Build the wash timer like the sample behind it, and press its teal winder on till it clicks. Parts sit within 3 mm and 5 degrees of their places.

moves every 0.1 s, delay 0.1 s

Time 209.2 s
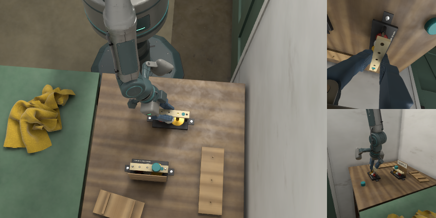C570 R508812360547588496509500600023e474665395

R499505500
R499505501
R499506501
R499507501
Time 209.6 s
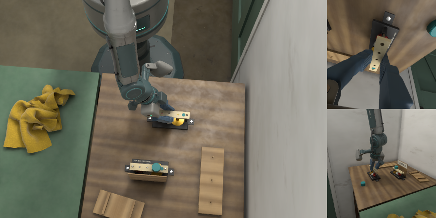C570 R508814360548588497507500600023e474667393

R499506501
R499505501
R499506501
R499506501
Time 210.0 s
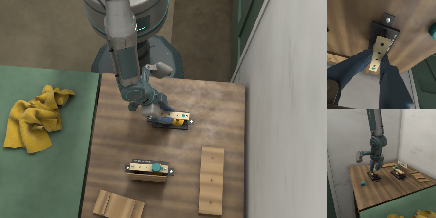C570 R508816360547588497507500600023e474669392

R499506501
R499506501
R499506501
R499505501
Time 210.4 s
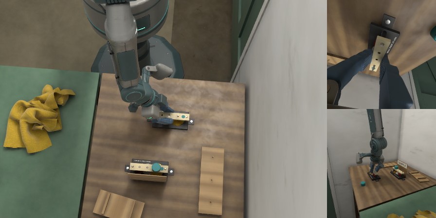C570 R508819360547588497507500600023e474671390

hold
R499500501
hold
hold
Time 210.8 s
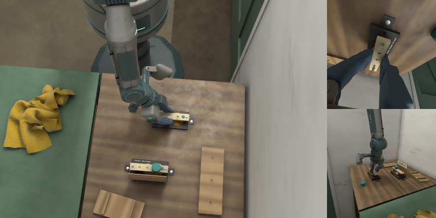C570 R508819360548588497507500600023e474671390

hold
hold
hold
R499500501500500500511
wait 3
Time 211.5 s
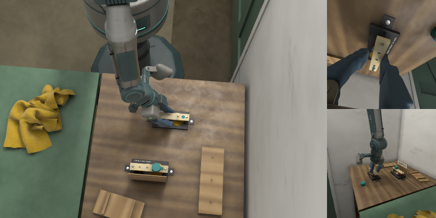C570 R508819360548588497507500600034e474671390

hold
R500499502
R499494503
R498486503500500501500
R496482505500499504503
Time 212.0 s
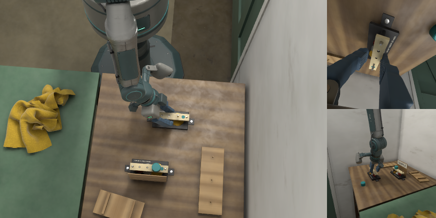C570 R508817361547588497507500600034e474670391

R493486511501497511500
R490492515501495516506
R488496516500494518500
R487498515500494518500
